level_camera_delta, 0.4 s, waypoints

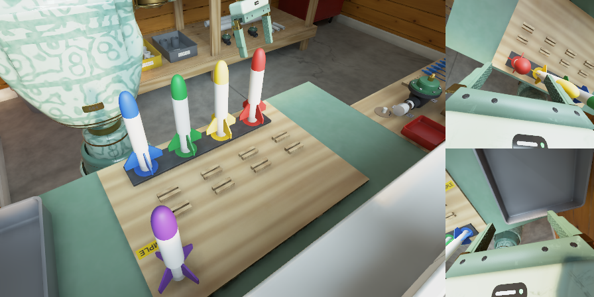R -475 371 254, 0 100 0, -90 0 -43, 110. L 99 340 742, 25 94 -22, -66 0 -75, 110. Base. Camera 620, 1 71 70, 100 -1 0

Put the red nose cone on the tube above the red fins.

R500500500500500500500 L481427535510500512500 B500500500
